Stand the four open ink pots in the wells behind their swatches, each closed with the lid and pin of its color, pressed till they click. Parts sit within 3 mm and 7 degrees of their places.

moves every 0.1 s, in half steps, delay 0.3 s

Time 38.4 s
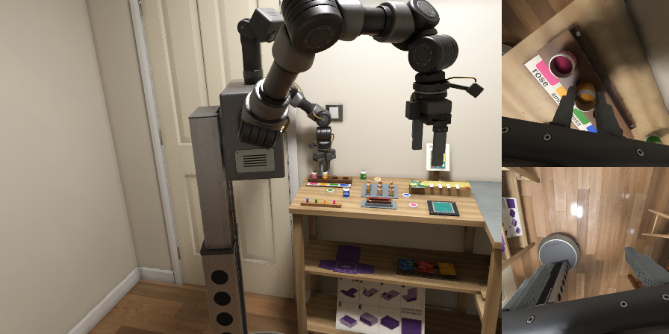C520 R595577457500600500495500400110e532500447 L585685728500600500590500545027e540574730

L500500500500500500512
hold
hold
hold
L500496500
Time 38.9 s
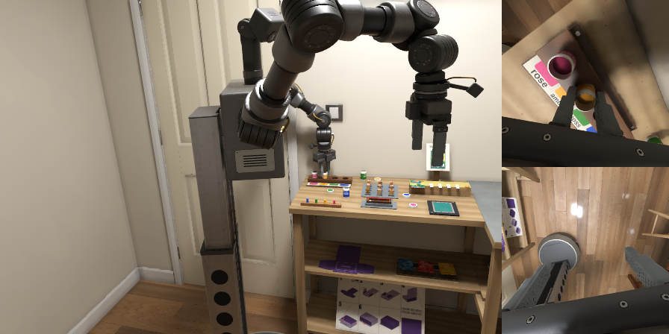C520 R594577457500600500495500400110e532500447 L585686728500600500590500544027e540574730

L500486500
L504474498
L519468494505504502500
L539468490510508504513
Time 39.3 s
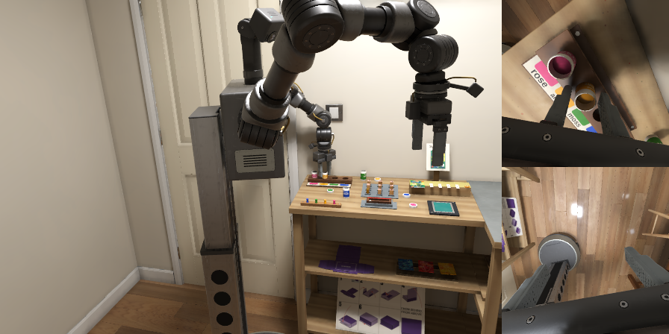C520 R595577457500600500495500400110e532500447 L585685728500600500590500544039e540574730

L566476482516512506500
L588486482519514509500
L598492484522514510500e616502442
L598494491524514509500
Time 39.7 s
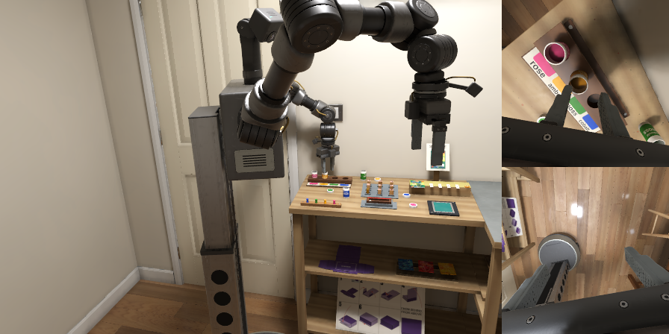C520 R594576457500600500495500400110e532500447 L591679726498600505591499541041e542573730

L602494500525516509500
L598494506525516509500
L593496510525516507500
L586500513523514503500
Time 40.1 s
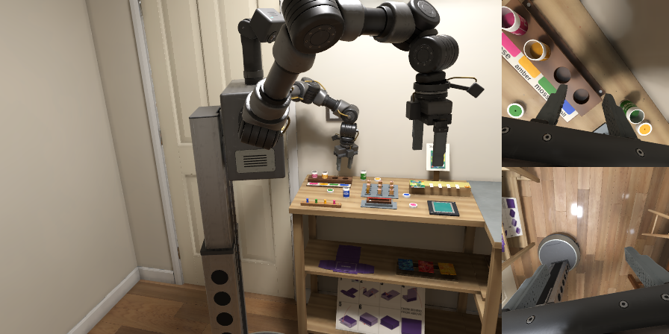C520 R595577457500600500495500400110e532500447 L611677724493597521595500531052e564574718

L564504512516510502500
L538506508
L518504506
L504502505502500499500
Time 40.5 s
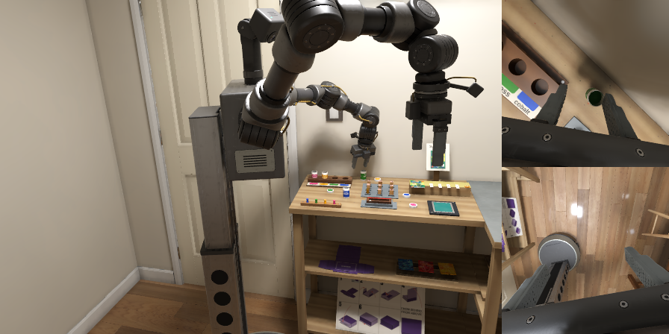C520 R595577456500600500495500400110e532500447 L630677726492592537598500521052e584578700

hold
hold
L500512500
L500524500
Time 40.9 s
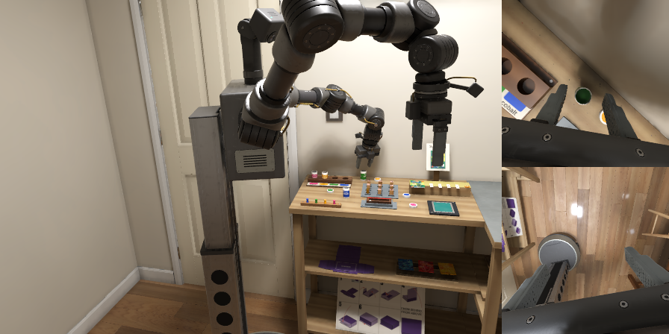C520 R594577457500600500495500400110e532500447 L634677727492591540598500520052e589581693

L498534501
L498538501
L500534500
L500524500
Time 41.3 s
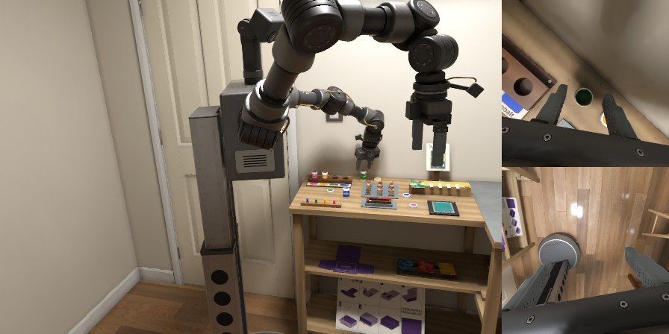C520 R595577456500600500495500400110e532500447 L634681727492591540598500520052e589583692

L502512499
hold
hold
L498498501500500500471
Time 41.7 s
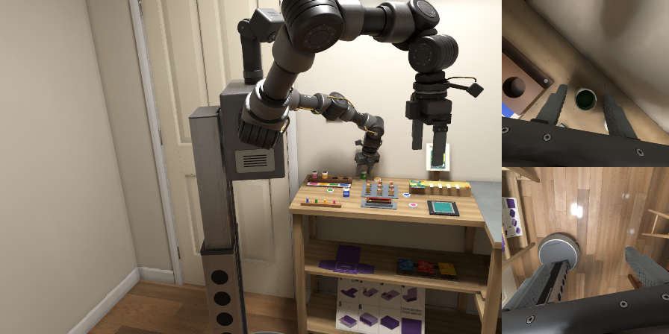C520 R595577457500600500495500400110e532500447 L634687727492592540598500520052e590589688

hold
L500500500
hold
hold
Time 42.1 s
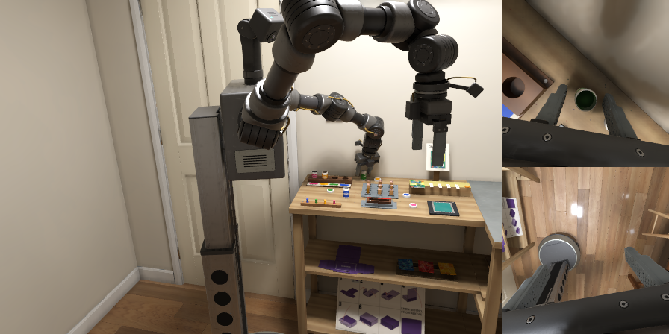C520 R594577457500600500495500400110e532500447 L634687727492591540598500520052e590590688

hold
L500498500
L498486501500498500500
L494472501500494500500
L478460499500486500500
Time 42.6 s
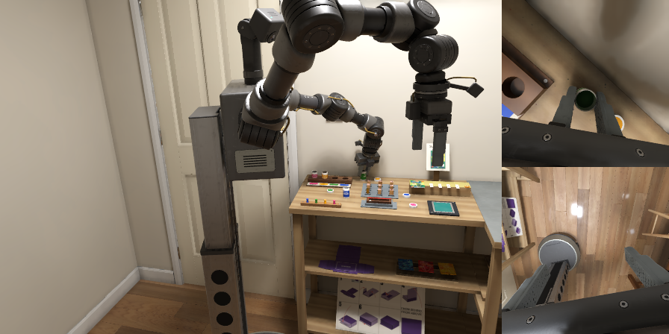C520 R595577457500600500495500400110e532500447 L634687727492591540598500520027e590590688

L459454496500476500500
L435458495500470500500
L418468496498466501500
L409478495498464501500
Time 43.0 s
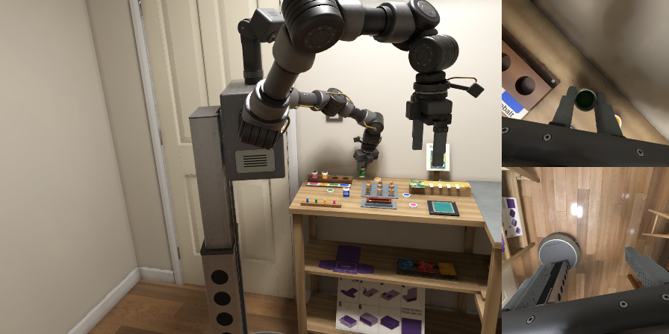C520 R595577457500600500495500400110e532500447 L631681727489591539596500527027e589585692

L404484495501464502500
L409488495501466502500e455480547
L415492495498468501500e459480541
L437498494498478501500e469486529
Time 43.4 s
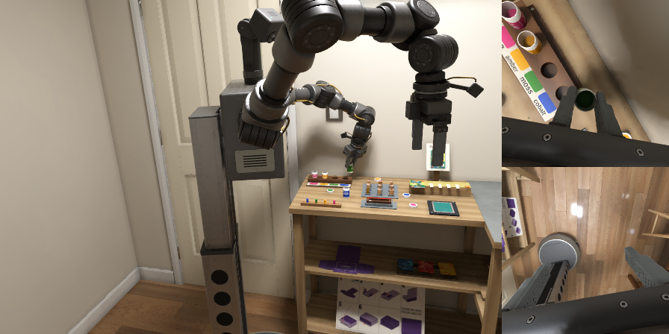C520 R594577457500600500495500400110e532500447 L614675726481592535587499549027e580578705

L459502496501488502500
L480504498
hold
L500500500
